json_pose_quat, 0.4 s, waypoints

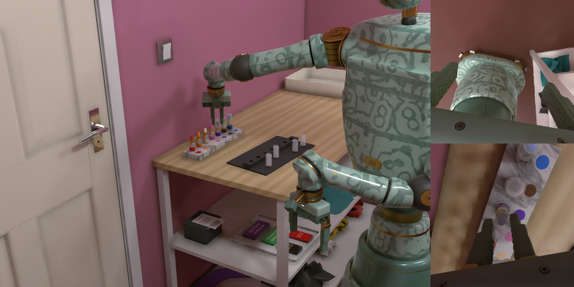R 174 -770 90, -8 -11 -99, -83 56 0, 21. L 385 -5 17, 0 0 -100, 0 -100 0, 110. Base. Camera 1239 897 801, -49 -78 -38, -84 55 -4
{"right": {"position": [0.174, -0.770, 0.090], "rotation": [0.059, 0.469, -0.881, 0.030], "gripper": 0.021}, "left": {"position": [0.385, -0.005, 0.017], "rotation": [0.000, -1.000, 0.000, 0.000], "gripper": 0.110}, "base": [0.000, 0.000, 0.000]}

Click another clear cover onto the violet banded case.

{"right": {"position": [0.173, -0.772, 0.087], "gripper": 0.000}}
